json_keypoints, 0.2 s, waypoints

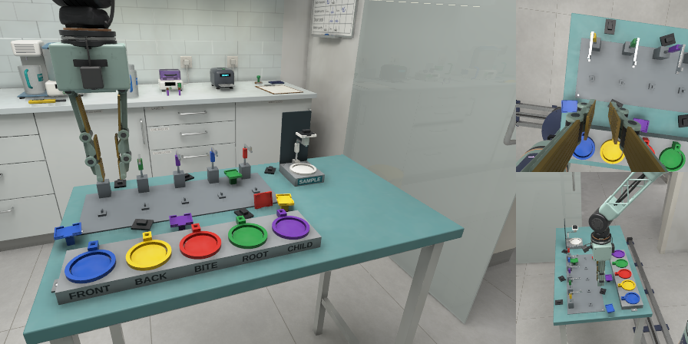R 529 -285 138, -1 1 -100, -1 -100 -1, 30. Base. Camera -153 -353 411, 85 -33 -41, -35 -94 2
{"arm": {"points": [531.0, -286.5, 258.5, 529.7, -260.6, 138.7, 529.2, -310.3, 138.2]}, "base": [0.0, 0.0, 0.000]}

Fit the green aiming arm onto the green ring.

{"arm": {"points": [582.1, -305.3, 270.5, 581.9, -279.6, 150.6, 582.1, -329.4, 150.3]}, "base": [0.0, -0.1, 0.000]}
